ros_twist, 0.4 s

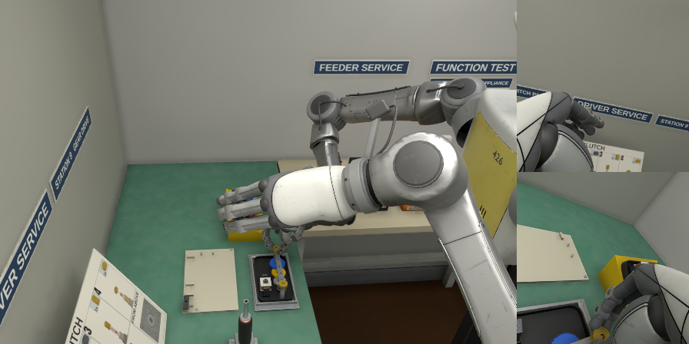R 536 -171 870, 3 -2 -100, 77 -63 3, 13, tips 16 34 134, 26 60 134, 11 67 135, -11 47 60. L 587 266 1394, 34 -66 -67, -90 -43 -3, 104, tips 9 10 133, 25 -112 135, 7 -113 135, -11 -113 131. Camera 600 762 1776, 0 -83 -56, -100 -2 4

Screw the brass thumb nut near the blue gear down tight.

right_twist: {linear: {x: 0.000, y: -0.001, z: 0.000}, angular: {x: 0.00, y: 0.00, z: 0.00}}
right_gripper: {position: 0.016}
right_thumb: {thumb_x: -0.012, thumb_y: -0.085, thumb_z: 0.035}
right_index: {index_x: 0.005, index_y: 0.035, index_z: 0.014}
right_middle: {middle_x: 0.010, middle_y: 0.048, middle_z: 0.023}
right_ring: {ring_x: 0.000, ring_y: 0.000, ring_z: 0.000}
left_twist: {linear: {x: 0.000, y: -0.001, z: 0.000}, angular: {x: 0.00, y: 0.00, z: 0.00}}
left_gripper: {position: 0.104}
left_thumb: {thumb_x: 0.000, thumb_y: 0.000, thumb_z: 0.000}
left_index: {index_x: 0.000, index_y: 0.000, index_z: 0.000}
left_middle: {middle_x: 0.000, middle_y: 0.000, middle_z: 0.000}
left_ring: {ring_x: 0.000, ring_y: 0.000, ring_z: 0.000}
